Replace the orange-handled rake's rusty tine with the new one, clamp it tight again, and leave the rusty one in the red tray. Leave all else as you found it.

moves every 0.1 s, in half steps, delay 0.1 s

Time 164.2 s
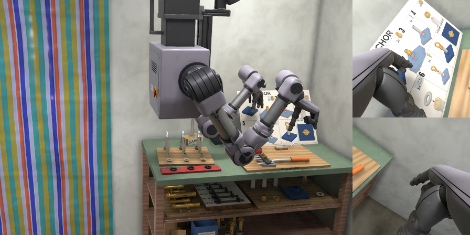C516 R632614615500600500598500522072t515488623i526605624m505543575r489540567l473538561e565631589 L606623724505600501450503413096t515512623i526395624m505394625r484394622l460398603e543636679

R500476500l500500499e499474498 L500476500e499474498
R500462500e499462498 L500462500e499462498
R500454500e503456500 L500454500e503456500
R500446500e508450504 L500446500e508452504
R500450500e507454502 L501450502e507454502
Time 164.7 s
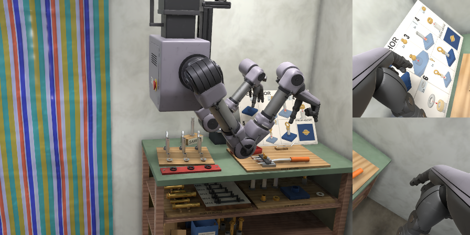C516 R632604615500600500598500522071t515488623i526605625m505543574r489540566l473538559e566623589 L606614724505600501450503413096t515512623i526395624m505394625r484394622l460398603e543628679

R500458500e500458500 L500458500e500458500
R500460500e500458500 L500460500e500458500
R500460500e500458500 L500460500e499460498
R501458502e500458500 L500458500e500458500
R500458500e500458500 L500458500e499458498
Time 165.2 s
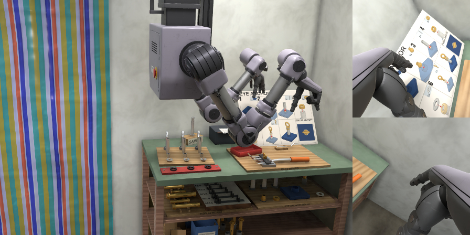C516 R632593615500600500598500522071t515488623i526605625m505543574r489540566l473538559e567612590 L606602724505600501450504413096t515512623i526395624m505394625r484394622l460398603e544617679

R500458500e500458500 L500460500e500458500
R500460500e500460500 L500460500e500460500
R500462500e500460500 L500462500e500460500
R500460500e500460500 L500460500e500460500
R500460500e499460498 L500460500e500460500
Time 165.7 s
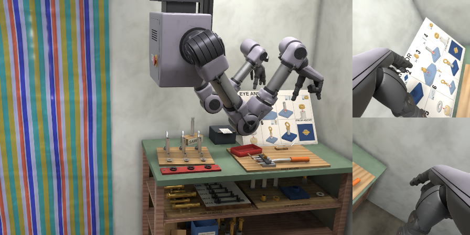C516 R632581615500600500598500522071t515488623i526605625m505543574r489540566l473538559e567601590 L606591724505600501450504413096t515512623i526395624m505394625r484394622l460398603e544606679

R500460500e500458500 L500460500e500458500
R500462500e499460498 L500462500e497460500
R500468500e493464498 L500468500e493462498
R500480500e492474496 L500478500e492472496
R500492500
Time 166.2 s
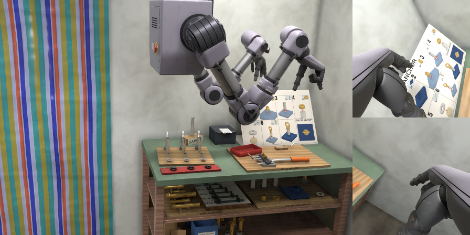C516 R632572615500600500598500522071t515488623i526605625m505543574r489540566l473538559e566590590 L606582724505600501450504413096t515512623i526395624m505394625r484394622l460398603e543595679

hold
hold
L500498500
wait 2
B504496500
B511491500
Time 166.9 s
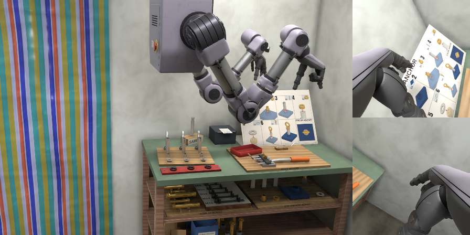C516 R632571615500600500598500522071t515488623i526605625m505543574r489540566l473538559e565589589 L606581724505600501450504413096t515512623i526395624m505394625r484394622l460398603e543594679

B520485500
B527479500
B533473500
B539468499
B545463499
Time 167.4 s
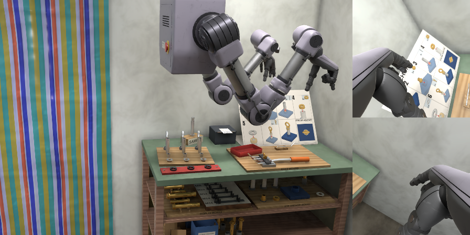C516 R645572609500600500598500522071t515488623i526605625m505543574r489540566l473538559e578589583 L619581718505600501450504413096t515512623i526395624m505394625r484394622l460398603e555594673

B548461500
B550459500
B552457500
B555455499
B555455499
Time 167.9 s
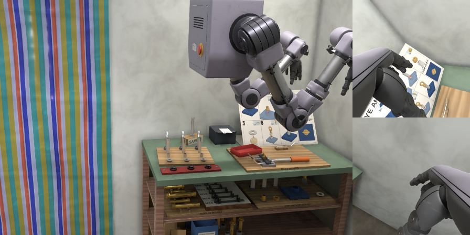C516 R674572593500600500598500522071t515488623i526605625m505543574r489540566l473538559e608589568 L649581703505600501450504413096t515512623i526395624m505394625r484394622l460398603e585593658

B554457500
B551459500
B547461500
B544464499
B537470499
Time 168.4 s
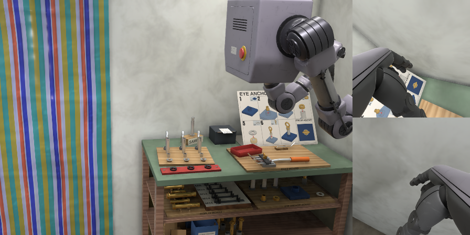C516 R707571577500600500598500522071t515488623i526605625m505543574r489540566l473538559e640589552 L682581687505600501450504414096t515512623i526395624m505394625r484394622l460398603e618593642

B531475500
B525479500
B518485500
B510492500
hold
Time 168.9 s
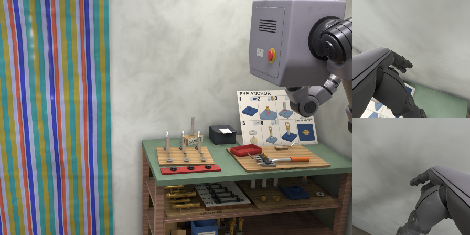C516 R725571568500600500598500522071t515488623i526605625m505543574r489540566l473538559e659589543 L700581677505600501450504414096t515512623i526395624m505394625r484394622l460398603e636593632

B500500504
B500500509
B500500515
B500500520
B500500526
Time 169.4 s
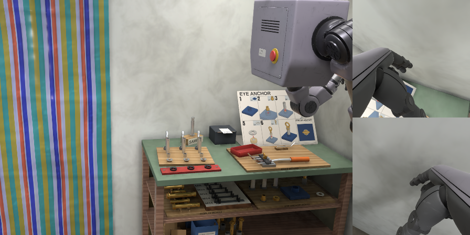C516 R726571570500600500597500524071t515488623i526605625m505543574r489540566l473538559e660589544 L698581679505600501452504412096t515512623i526395624m505394625r484394622l460398603e635593633

B501500531
B501500536
B500500541
B500500546
B500500551
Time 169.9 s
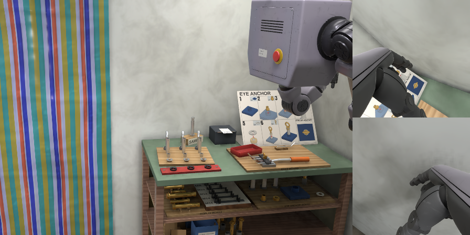C516 R724571586500600500593500535071t515488623i526605625m505543574r489540566l473538559e662589552 L683581691505600502463504407096t515512623i526395624m505394625r484394622l460398603e627593637

B500500555
B500500559
B500500562
B500500567
B500500571
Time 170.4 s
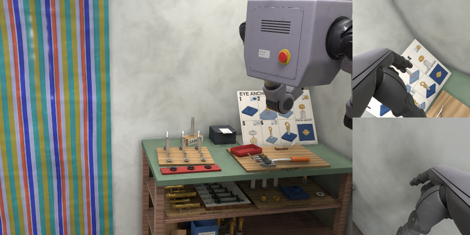C516 R717571612500600500584500554071t515488623i526605625m505543574r489540566l473538559e663589566 L655581706504600503483503402096t515512623i526395624m505394625r484394622l460398603e611593642

B500500574
B500500576
B500500580
B500500580
B500500583
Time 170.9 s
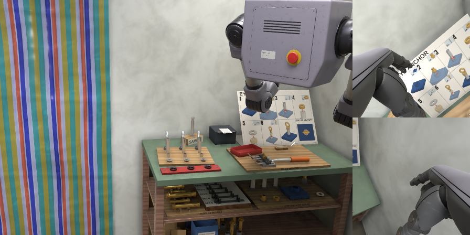C516 R699571643500600500566500575071t515488623i526605625m505543574r489540566l473538559e659589584 L613581717504600504511503401096t515512623i526395624m505394625r484394622l460398603e588593643

B500500585
B500500586
B500500587
B500500588
B500500588
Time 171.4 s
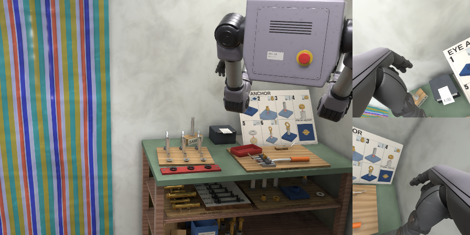C516 R669571671500600500539500592071t515488623i526605625m505543574r489540566l473538559e650589603 L565581714502600505541503409096t515512623i526395624m505394625r484394622l460398603e564593636

B500500588
B500500589
B500500587
B500500586
B500500584
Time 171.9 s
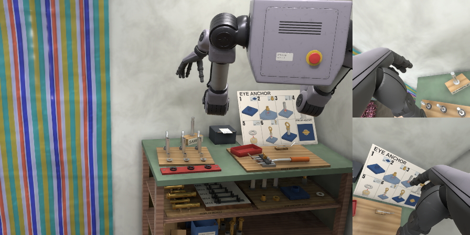C516 R630571689500600500508500600071t515488623i526605625m505543574r489540566l473538559e634589618 L518581696501600505568503427096t515512623i526395624m505394625r484394622l460398603e542593622

B500500582
B500500580
B500500578
B500500573
B500500570
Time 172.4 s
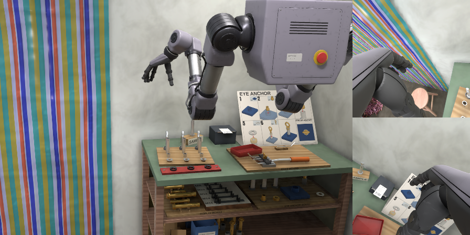C516 R591571693500600500477500597071t515488623i526605625m505543574r489540566l473538559e616589626 L481581666499600505587503451096t515512623i526395624m505394625r484394622l460398603e527593603

B500500568
B500500564
B500500562
B500500556
B500500552
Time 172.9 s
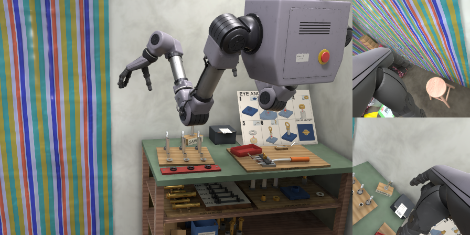C516 R559571687500600500454500589071t515488623i526605625m505543574r489540566l473538559e600589629 L460581635498600505596503474096t515512623i526395624m505394625r484394622l460398603e519593585

B500500548
B500500543
B500500537
B500500532
B500500528
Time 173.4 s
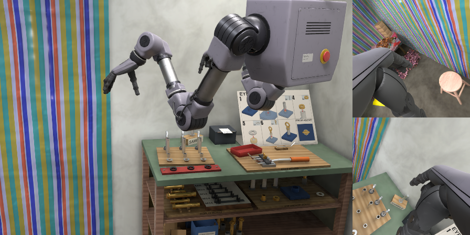C516 R539571679500600500440500580071t515488623i526605625m505543574r489540566l473538559e589589629 L450581611497600504599503490096t515512623i526395624m505394625r484394622l460398603e517593571

B500500522
B500500516
B500500511
B500500506
hold
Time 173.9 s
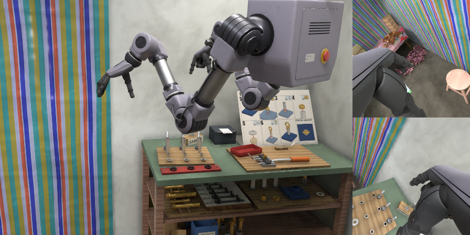C516 R530571674500600500434500575071t515488623i526605625m505543574r489540566l473538559e584589628 L446581599497600504600504498096t515512623i526395624m505394625r484394622l460398603e516593565

hold
hold
B501501506
B505503520
B508506534
B508506537
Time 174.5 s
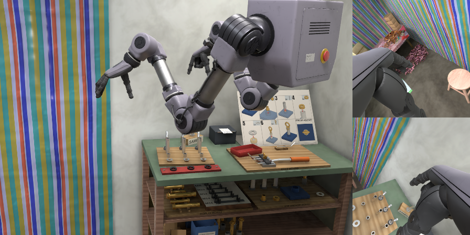C516 R526571673500600500432500573071t515488623i526605625m505543574r489540566l473538559e581589628 L445581596497600504600503501096t515512623i526395624m505394625r484394622l460398603e516593563

B505504525
hold
hold
hold
hold
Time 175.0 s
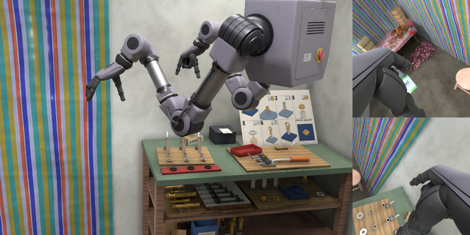C516 R515571668500600500427500568071t515488623i526605625m505543574r489540566l473538559e574589627 L440581585496600503600503508096t515512623i526395624m505394625r484394622l460398603e513593558

hold
hold
R501502502
R506510508502502496500
R510520515505504491500
R516530523507504486500
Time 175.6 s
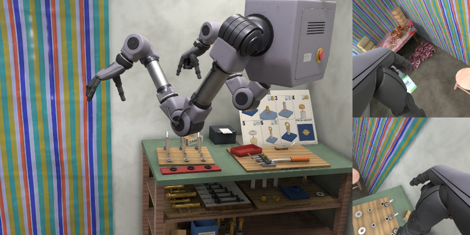C516 R516573669502600501427501569071t515488623i526605625m505543574r489540566l473538559e574589628 L440581585496600503600504508096t515512623i526395624m505394625r484394622l460398603e513593558

R525540531510506481500
R534550539512506477500
R545558543516506472500
R558564548518508465500
R569570550520508458500
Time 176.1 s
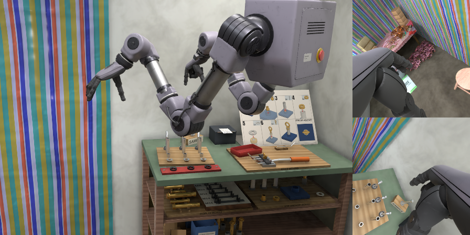C516 R526585679523597511432508573071t515488623i526605625m505543574r489540566l473538559e580593626 L440581585496600503600503508096t515512623i526395624m505394625r484394622l460398603e513593558

R586574554522506451500
R601572554521504444500
R614566551522502435500
R623556546521500428500
R625540542522496423500
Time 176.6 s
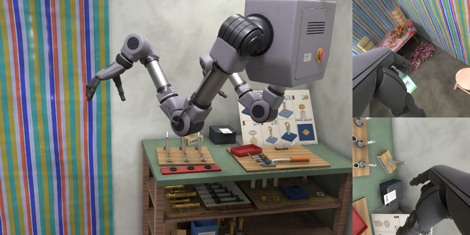C516 R554603694567570526443525579071t515488623i526605625m505543574r489540566l473538559e592599622 L440581585496600503600503508096t515512623i526395624m505394625r484394622l460398603e513593558

R621522538524490416500
R618504530522486407500
R611488523520484398500
R597472514515484392500
R581462504512484385500
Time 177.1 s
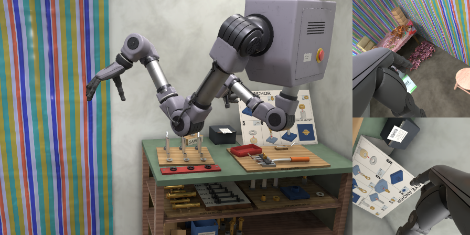C516 R586602703591494541466548581071t515488623i526605625m505543574r489540566l473538559e607604612 L440581585496600503600503508096t515512623i526395624m505394625r484394622l460398603e513593558

R559454493508484377500
R531454485506484374500
R505450478510484373500
R478446474518478387500
R456448469522472397500
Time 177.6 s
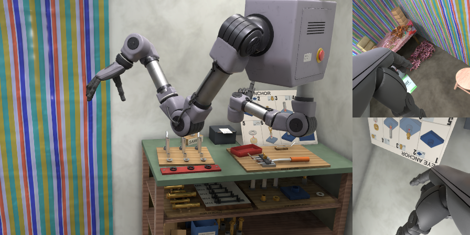C516 R593586700528416546515551585071t515488623i526605625m505543574r489540566l473538559e623605598 L440581585496600503600503508096t515512623i526395624m505394625r484394622l460398603e513593558

R440462458521470400500
R431484450520470395500
R432512445516474396500
R435536439514476393500
R445560436512480392500
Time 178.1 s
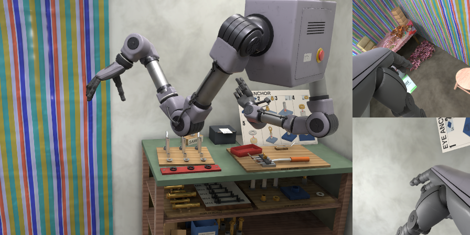C516 R573582687438427528523516596071t515488623i526605625m505543574r489540566l473538559e639601587 L440581585496600503600503508096t515512623i526395624m505394625r484394622l460398603e513593558

R462578438512482395500
R480592441510484396500
R501596448510488402500
R519596451511490403500
R537594454511492409500
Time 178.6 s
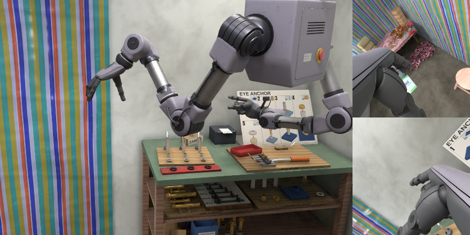C516 R565608671401508512512489599071t515488623i526605625m505543574r489540566l473538559e653593577 L440581585496600503600503508096t515512623i526395624m505394625r484394622l460398603e513593558

R552584463513496415500
R564576468513496417500
R571564473512498423500
R575550478513500430500
R576538482512500436500
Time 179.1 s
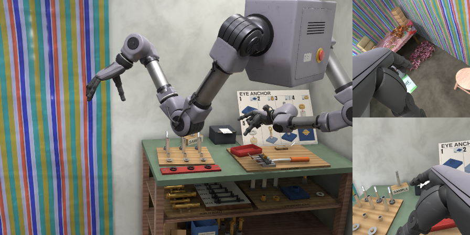C516 R582630662433572514494476597071t515488623i526605625m505543574r489540566l473538559e662584570 L440581585496600503600503508096t515512623i526395624m505394625r484394622l460398603e513593558

R575528485512500441500
R568518488512500449500
R559510490513500456500
R553504493512502461500
R543500496510502468500
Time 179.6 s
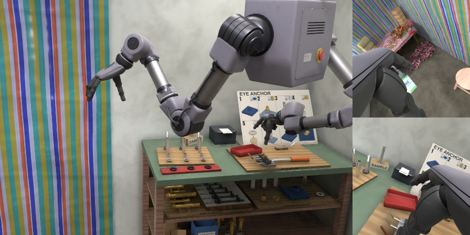C516 R602637659474593524481470594071t515488623i526605625m505543574r489540566l473538559e670577567 L440581585496600503600503508096t515512623i526395624m505394625r484394622l460398603e513593558

R533498496507500477500
R526496497505500481500
R517498499503500487500
R507500499
R503500500502500499500
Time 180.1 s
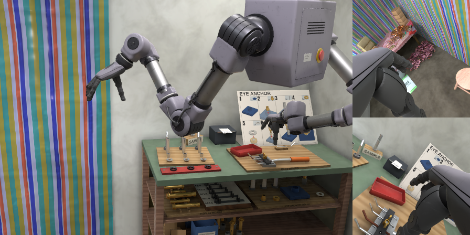C516 R610636659491595529476469592071t515488623i526605625m505543574r489540566l473538559e672573565 L440581585496600503600504508096t515512623i526395624m505394625r484394622l460398603e513593558

hold
hold
R500510503496496498500t500502501i500498501
R498522507492490496500t500505501i500495501
R497540515488482495500t500508501i499492501
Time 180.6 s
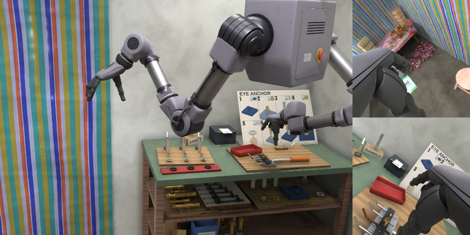C516 R610638659492596528474471592070t515489623i526604625m505543574r489540566l473538559e673574566 L440581585496600503600504508096t515512623i526395624m505394625r484394622l460398603e513593558

R498556520482476491500t500510501i499491500
R498564523480472488500t500511501i499490500
R495566522478470489500i499490495
R496564521478472489500i499490491
R498562520481474490500t500502496i500491487
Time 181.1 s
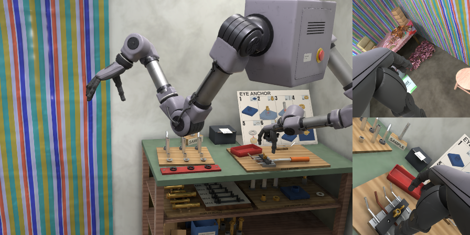C516 R609654663495599510451489586046t515503626i524586623m505543574r489540566l473538559e676581580 L440581585496600503600504508096t515512623i526395624m505394625r484394622l460398603e513593558

R497548515485478491500t500506492i500491489
R498530510489486493500t500509488i499491493
R498512504495494497500t500509486i499490497
R500504500t500509490i499490499
Rt500510495i500495500
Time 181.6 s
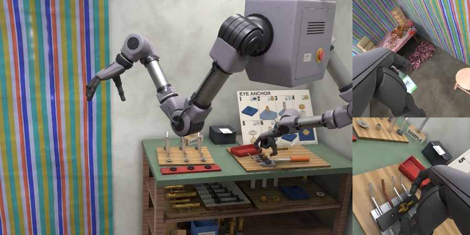C516 R609663666500600500439500579027t516515611i523571609m505543574r489540566l473538559e676585592 L440581585496600503600504508096t515512623i526395624m505394625r484394622l460398603e513593558

Rt500510499i500495500
Rt500510500
Rt500504499i499494498m500500499r500500499l500500499
Rt500496500i500499500m500501500r500501500l500500501
Rt500498500r500500501l500500501
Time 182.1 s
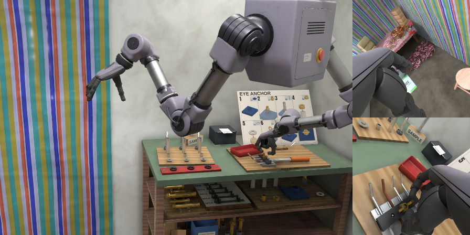C516 R609663666500600500439500580011t516527608i522562608m505543574r489540566l473538559e676585592 L440581585496600503600504508096t515512623i526395624m505394625r484394622l460398603e513593558

Rt500502500m500500501r500500501
Rt500504500
R500500500498498501500t500502499i500497499r500500499l500500499
R500502500495490504500t501511496i499489495m500500497r500500497l500500498
R500504500495482507500t500501500i500501500m500500499r500500499l500500499
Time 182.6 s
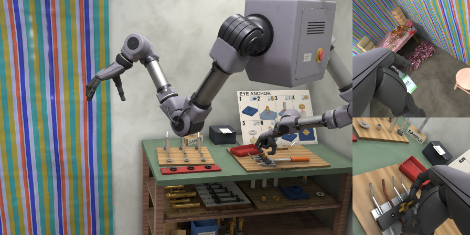C516 R609663666500600499438501579010t516528608i522562609m505544574r489540566l473538560e676585592 L440581585496600503600504508096t515512623i526395624m505394625r484394622l460398603e513593558

R500504500494478508500t500500502r500500501
R500504500492470509500m500500502l500500501
R498502501494446505500t500499501i500502501m500500501
R498500501498420501500
R497498503500408500500
